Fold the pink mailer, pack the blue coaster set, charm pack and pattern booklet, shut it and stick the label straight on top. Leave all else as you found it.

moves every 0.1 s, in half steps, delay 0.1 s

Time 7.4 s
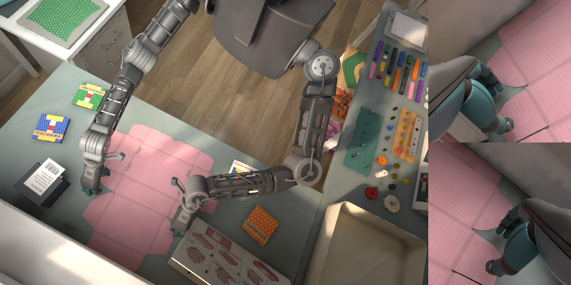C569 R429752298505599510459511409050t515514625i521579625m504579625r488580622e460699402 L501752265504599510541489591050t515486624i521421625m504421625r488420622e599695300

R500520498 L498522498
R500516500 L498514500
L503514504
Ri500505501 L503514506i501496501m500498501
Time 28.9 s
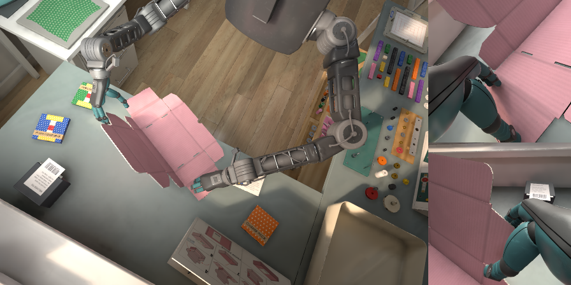C569 R443718353551582474444509418064t515507625i521587625m504586625r487587622e464714463 L526755300497600507596501527091t518507624i521406626m504395624r488402622e635681327

R457512579504510499500i500505500 Lt498485502i500504501m499506502
R465534584506510499500r500502500 Li500503500
R487560568506510499500 Lt498486502
R508578545506510497500e535528546
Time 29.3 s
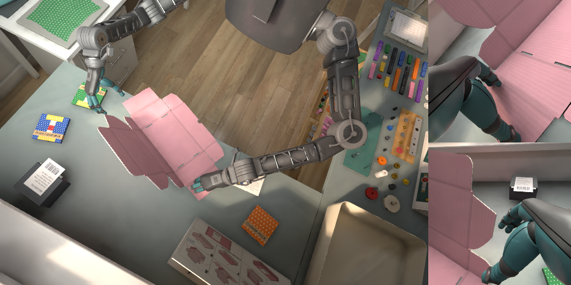C569 R435721367550582473439511422080t515499625i521594626m504594625r488594622e464714474 L526755301497600507596501527090t517507624i521407627m504395624r488402622e635681327

R526590525506508497500e543532530
R533592507506508499500
R532580499506510499500 Lt498489501i500499500m500505501
R526558496506510499500
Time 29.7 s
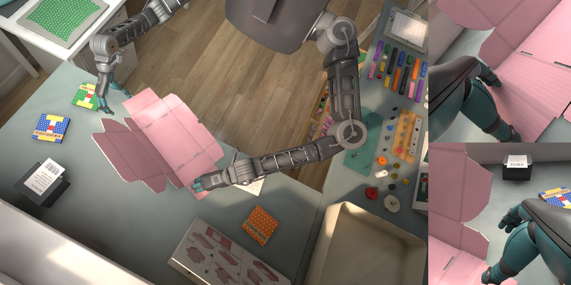C569 R439739373549583473434515427080t515499625i521594625m504594625r488595622e472720482 L526755301497600507596501527090t517506624i521408626m504395624r488402622e635681327

R534532495504506501500t500493500i500505501m500508500r500508500 Lt498490502i500498500m500505502
R550508495 Lt498491502
R566496509502498502500i500505500 Lt498493502i500497500m500504502
R573486530501496504500 Lt498491502i500499500
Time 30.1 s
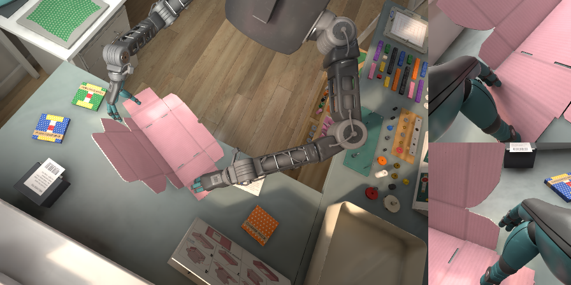C569 R447747371547584472430517430092t515493625i521599626m503600625r488601622e477723483 L526755301497600507596501527091t517507624i521407626m504395624r488402622e635681327

R576486540501496504500i500501500 Lt498486501i500503500m500505501
R577490531500496502500 Lt498480502i500506501m500507502
R572494510500494502500 Lt498477502i500507501
R561498489502494502500i501500500 Lt498480502i500504501
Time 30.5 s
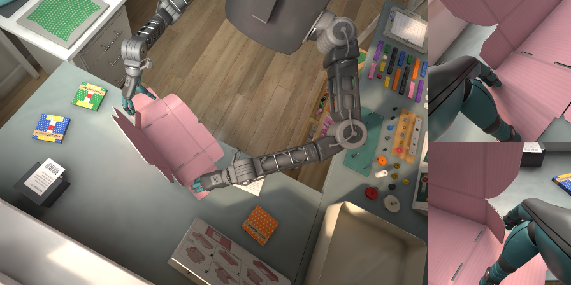C569 R462743377545585473431515429095t515492624i520603625m503602625r488602622e483725491 L526755301497600507596501527090t517506624i521408626m504395624r488402622e635681327

R552498466503494508500i501499500 Lt498482502i500503500m500507502
R548498441503494520500i501498500 Lt498483502i500502500
R539500432504492528500 Lt498482502
R523504436504492530500 Lt498483502
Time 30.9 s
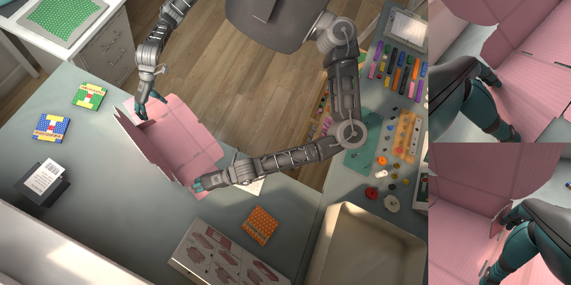C569 R474743369539589477433510426095t515492624i520602625m503602625r488603622e484727484 L527755301496600507596501527089t517506624i521409627m504395624r488402622e635681327

R507512447504492532500i501500500
R499520454504492532500
R497518468503494524500 Lt498484502i500501500
R498510486i501501500
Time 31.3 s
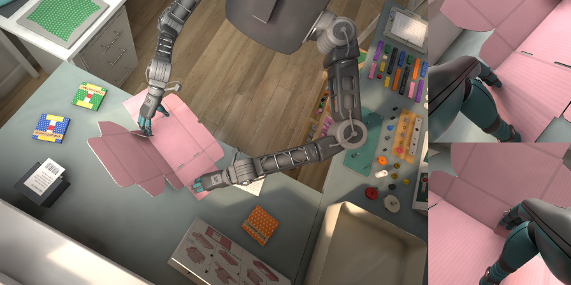C569 R475745356519596482437498422094t515492624i521601625m503602625r488603622e483728472 L527755301496600507596501527089t517506624i521409627m505395624r488402622e635681327

R498504500500500502500 Lt498485502
Ri500501500
R505498520499496504500
R514490544493486509500i499501500 Lt498486502i499500500
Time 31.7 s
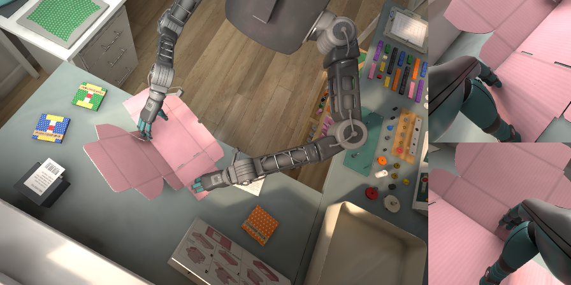C569 R475746354514597482438495422094t515492624i522601625m503602625r488603622e483728470 L527755301496600507596501527089t517506624i521409627m505395624r488402622e635681327

R514482569492480513500 Lm499506501
R506478586492478515500
R502480570493482511500
R503490536i500499500
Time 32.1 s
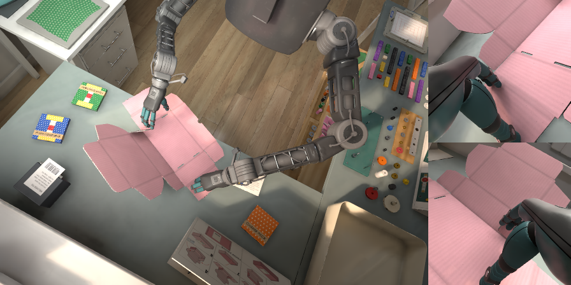C569 R476743366508597478449485415095t515492624i521602625m503602625r488603622e480724486 L527755301497600507596501527089t517506624i520409626m504395624r488402622e635681327

hold
R500502502
R501502504500500500500
hold
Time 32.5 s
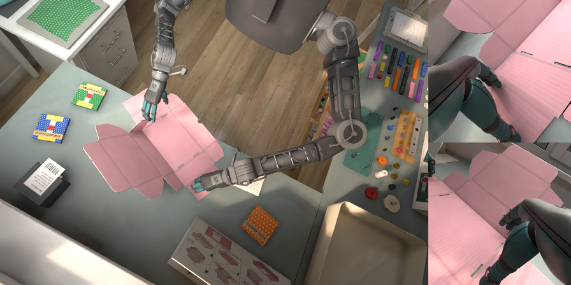C569 R477741370507597477453483413094t515492624i521601625m503602625r488603622e478722491 L527755301497600508596501527089t517506624i520409626m504395624r488402622e635681327

hold
R506500525491506509500t500503501i500498501m501499500r500497500 L513516506
R511496547484512518500t500510502i500494501m501497500 L512496502t498482502i500505500m500507502r500505500
R516494556481516523500t500518503i500489502m500494501 L505476507t499473500i500512500m500511502
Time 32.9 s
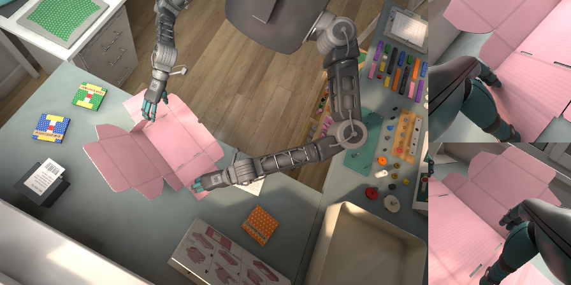C569 R476741372504596474452479415094t515493625i521601625m504602625r488602622e480722494 L527755301497600508596501527087t517504625i520408626m504395624r488402622e635681327

R515494548479516523500t500499499i500500499m500499500 L492458511500502500500t501468497i500516499m500511501
R514494544479516523500t500501500i500501500m500498500 L476456518498512500500t501474495i500515499m500510500r500504500
R518498544481514523500t500490498i500506499m500502500 L469470527498520498500t499505499i501499499m500502499r500504500
R514500528488508516500m500501500 L479486523498516498500i501498500m500511500r500512500e481490495
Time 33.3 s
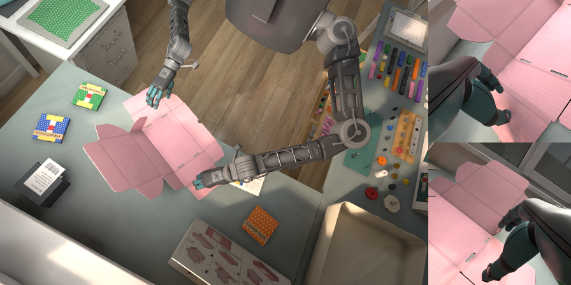C569 R479739382484590460448458426082t515500626i521597626m504598625r488600622e494722510 L526748303498600508597500523036t517468624i520425626m504409626r488407622e635678326

Ri500502499 L493496507500506500500m500512500r500512500
Lm500512500r500511500
R498502498 Lt500492499i500506499m500499499
Lt500501500i500501500m500503500
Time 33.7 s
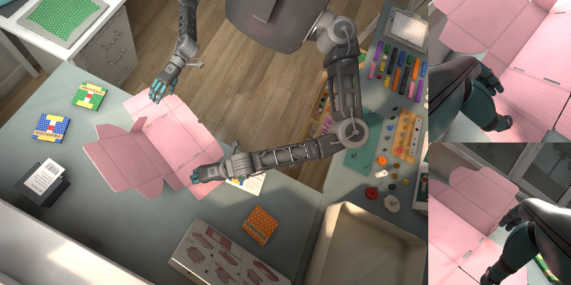C569 R480738386476587456448451430089t515495625i521599625m504599626r488600622e502722514 L523746306499600507599500516045t515482624i521423626m504421626r488420622e633677325

R500500502 L500500502i500499500
R507500509495504507500 L489494510498508500500m500504500
R518502524486512516500 L475490524498520498500
R527508537480516519500 L467490535498526498500
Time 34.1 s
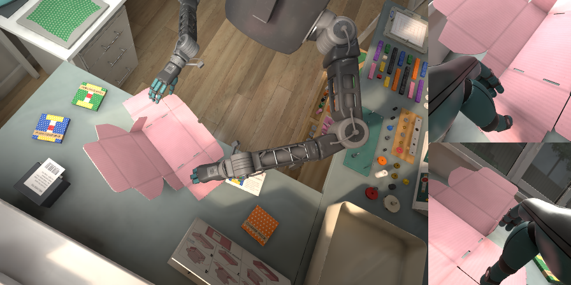C569 R481738386474586455449449431090t515495625i521599625m504599626r488600622e505722515 L522745306499600507599500514043t515482624i521424626m504424626r488423622e633677325

R528512538481516521500e636478533 L467494537496526499500
R525516535483514523500e614472522 L466498533496524499500
R524518529485512520500e573474518 L466502533498524498500
R524520527483512521500e527480516 L466506533498524500500
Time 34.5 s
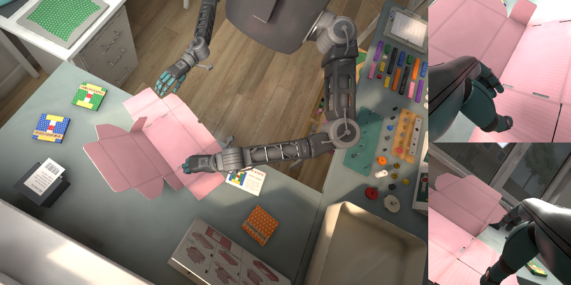C569 R486739394456574449450432446090t515494625i521599625m504599625r488600622e531717522 L515743314501600504600499495044t515483624i521424626m504424625r488423622e625678325

R526520529481514523500 L467510535496526501500
R526518527479514523500 L465512537496526499500
R523514521479514523500 L465516535496528499500
R516508516483512521500 L466520533498528498500
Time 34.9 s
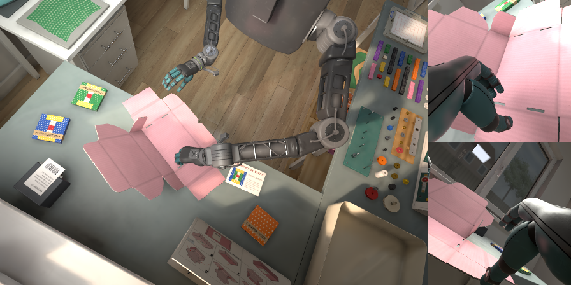C569 R491743400440558445458419460090t515494625i521599625m504599625r488600622e532715525 L508745322502600502597498476044t515483624i521424626m504424625r488423622e617680326

R509504507490508512500 L474528530498524498500
R502502502 L479534525498520500500
L488530516498510500500
L495524505
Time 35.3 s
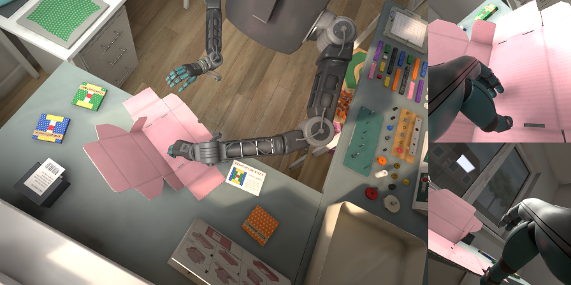C569 R493744402432547444464412470090t515494625i521599625m504599625r488600622e530716523 L502751328503600499591497458044t515483624i521424626m504424625r488423622e608684329

L500532500e493508505
L500534500
L506532499
Li499495501m500497501
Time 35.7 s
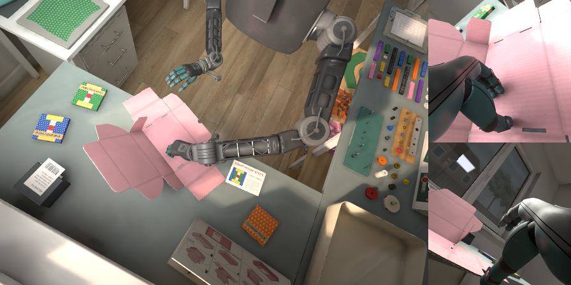C569 R493744402432547444464412470090t515494625i521599625m504599625r488600622e530716523 L500754329502600499590498457041t515483624i522428624m504426624r488423622e606685330

hold
Li498493501m500496501
hold
Li498492502m499495502
R500498502 Li498492502
Li498491502
R500498500 Li498490502m500495502
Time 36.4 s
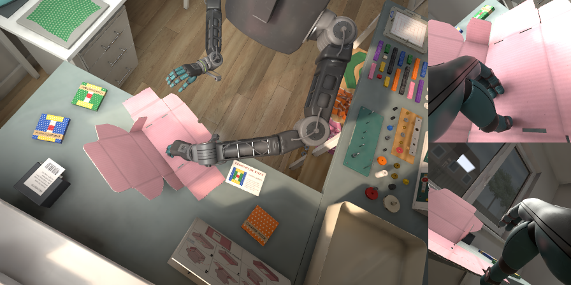C569 R493744402432547444464412470090t515494625i521599625m504599625r488600622e530716523 L500754329501600500590499457041t515482624i522427625m504425625r488423622e606685330

Lm500494502
Lt500501501i497489502
hold
R496522503 Li497488501
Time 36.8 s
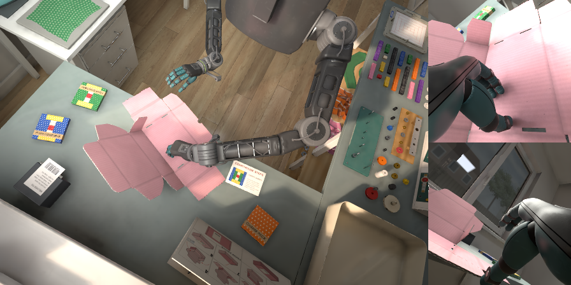C569 R493743401432547444464412470090t515494625i521599625m504599625r488600622e530716523 L500754329501600500590499457041t515482624i521427625m504425625r488423622e607686330

R492552501
R482562488e490526473 Li497487501m500495501
R470554474e491532463 Lt500502500
R460532463e488530461 Li498487501
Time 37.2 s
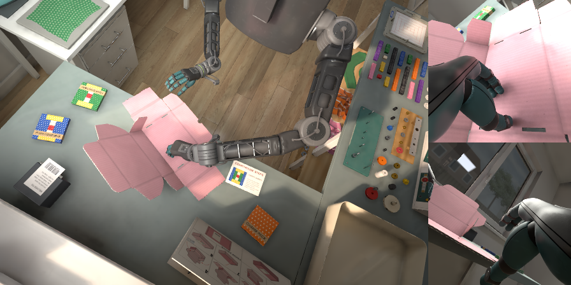C569 R491752400432547444464412470090t515494625i521599625m504599625r488600622e528720520 L500754329501600500590499457042t515482625i520426625m504424625r488423622e607686330

R456508462e489522465 Li498487500
R468480472e497512480 Li498486500
R484456486500500500500e506500499 Lt500503499i499486500
R497444494 Lt500503500
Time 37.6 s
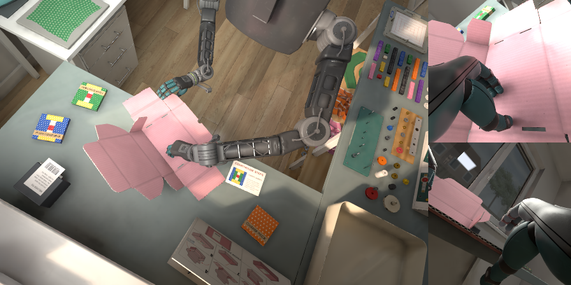C569 R483755392432547444464412470090t515494625i521599625m504599625r488600622e526725513 L500754329501600500590499457043t515482625i520424625m504422625r488423622e607686330

R501442494 Lm500497502
R505446489
R510452484 Li500488501m499498502
R517460475502500498500e504510483
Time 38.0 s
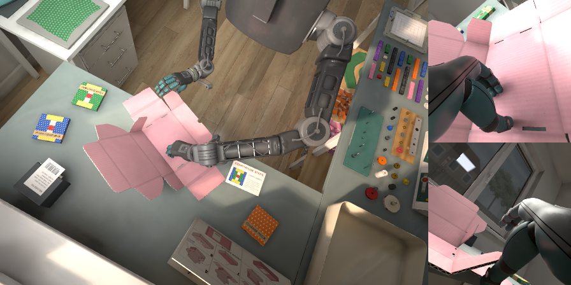C569 R483743390432547444464412470091t515494624i521599625m504599625r488600622e529724514 L500754329501600500590499457046t516483624i520423625m505422625r488423622e607686330

R522468467505500493500t500501500e496516474 Lt499501500
R525480462507500493500e497518468 Li501488501
R527492460507500491500t501501500e499520462 Lt499500500m498498502
R527500460507500491500t501501500e494520460
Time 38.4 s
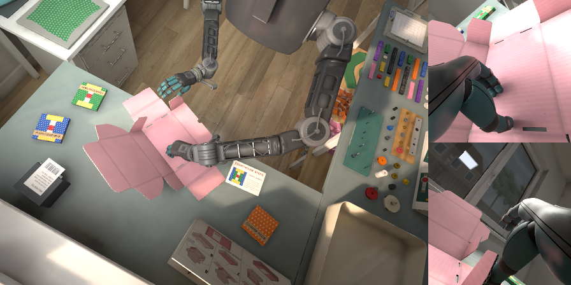C569 R487736383433551446461414468090t514494624i521599625m504599625r488600622e530727509 L500754329500600500590499457046t516484624i520423625m505423625r488423622e607686330

R527506462507500491500e492520461 L507532503m498499502
R525514466507500491500t502501500e486518462 Li501489501
R520522469507500491500e483516464
R515526476507500491500e478512471 Lt498499500
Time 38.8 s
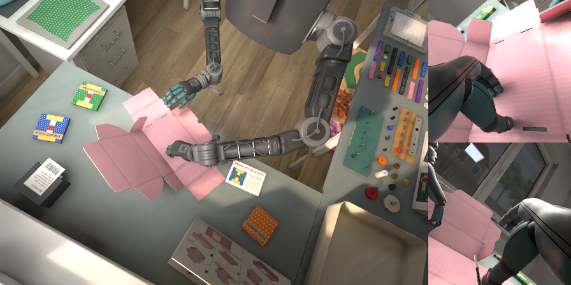C569 R493737374437558448455418463089t513496624i521599625m504599626r488600622e528731500 L500754328500600500590500457046t516484624i521424625m504423625r488423622e607686330

R510526484507500491500t503499500e475510477
R505518493505500493500e480506487 Lt498498500i501488501
Rt502498500
R497488510t501498500e485498506 Lt499498500
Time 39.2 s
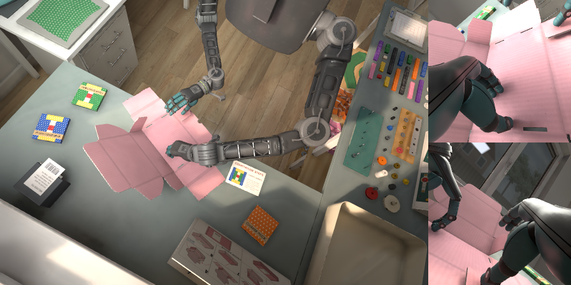C569 R495742370440564451451423460088t516496624i521599625m504599625r488600622e523733495 L500754328500600500590500457045t515484624i521424625m504423625r488423622e607686330

R491468521e478496517
R491458538t500498500 Lm499499501
R499462551
R526482557499500504500t499499500 Lt500499500
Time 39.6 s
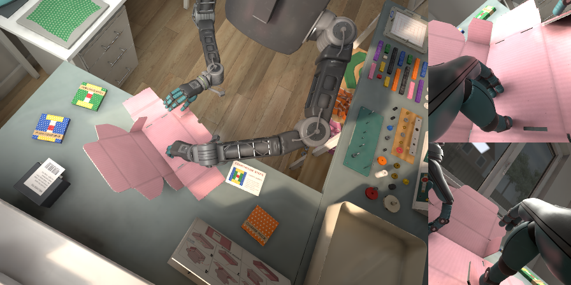C569 R494737374441564451450423460090t516494624i521599625m504599625r488600622e520732498 L500754328500600500590500457044t514483625i521424626m504423626r488423622e607686330

R558504556495500507500t499501500
R575524532493500509500
R574538496493500511500 Lm500499501
R557542472492500511500 Lt501499500i500489501
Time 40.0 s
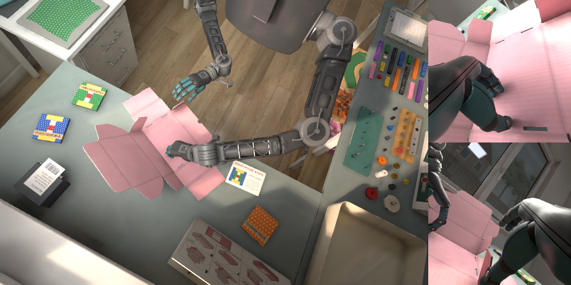C569 R504736384438560449454420462090t515494625i521599625m504599625r488600622e522728507 L500754328500600500590500457044t514482625i521424626m503423626r488423622e607686330

R536540471491500509500
R516528482
R505514493
R502504502500500500500 Lt501500499
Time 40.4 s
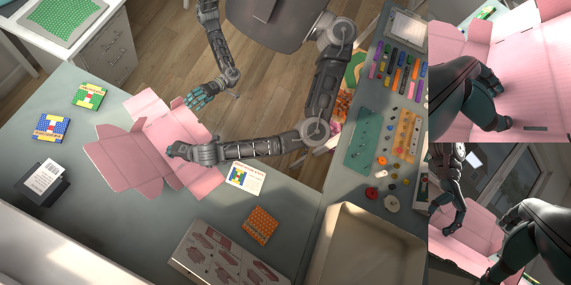C569 R513743378434553446459415467090t515494625i521599625m504599625r488600622e525731499 L500754328500600500590500457044t515482625i522423626m504423626r488423622e607686330

Li499489500
hold
R498522500498500502500 Lt500501500m500500501
R495552497495500507500 L509532505497500492500t500501501i499489501m500500501
